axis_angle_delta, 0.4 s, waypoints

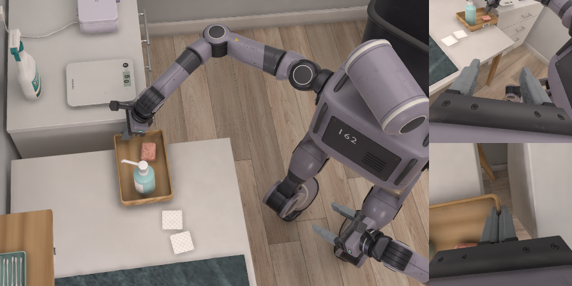R 448 -635 28, 32 -30 -90, -69 -73 0, 6. L 403 38 259, -11 -89 -45, -99 8 8, 70. Camera 1089 77 1706, -41 -25 -88, -59 80 6

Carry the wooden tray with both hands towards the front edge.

right position: -6.9 6.7 -0.1; rotation: 0.76 0.47 0.45 0.8; gripper: 0.0
left position: 0.1 -1.3 -6.1; rotation: -0.22 0.92 0.32 24.8
